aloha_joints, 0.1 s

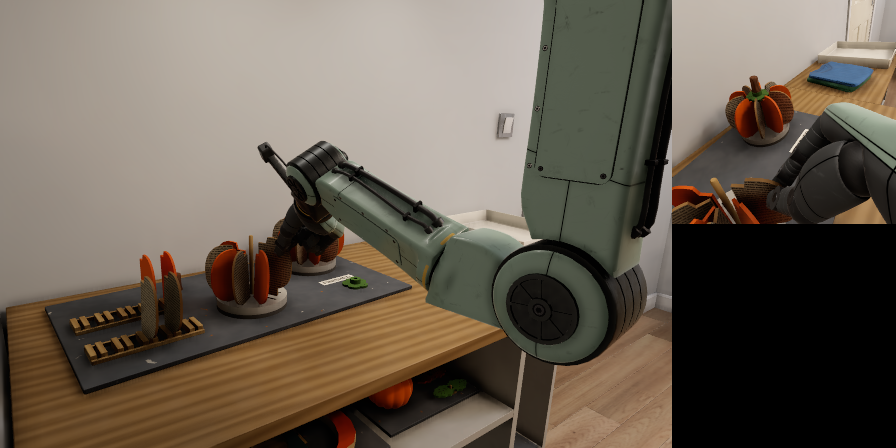R joints -5 -7 114 -31 -65 96, 597 -36 138, 63 21 -75, 29 -96 -3, 0, tips 20 44 149, 22 63 150, 8 53 80, -13 50 71. Torso joints 729. Base. Camera -109 386 386, 77 -59 -24, -60 -80 2
[-0.089, -0.120, 1.997, -0.537, -1.140, 1.668, 0.00, 0.020, 0.044, 0.149, 0.022, 0.063, 0.150, 0.008, 0.053, 0.080, -0.013, 0.050, 0.071, 0.729, 0.000, 0.000, 0.000]

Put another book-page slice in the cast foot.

[-0.085, -0.115, 1.983, -0.524, -1.128, 1.668, 0.00, 0.022, 0.052, 0.147, 0.022, 0.062, 0.149, 0.008, 0.053, 0.080, -0.013, 0.050, 0.071, 0.729, 0.000, 0.000, 0.000]
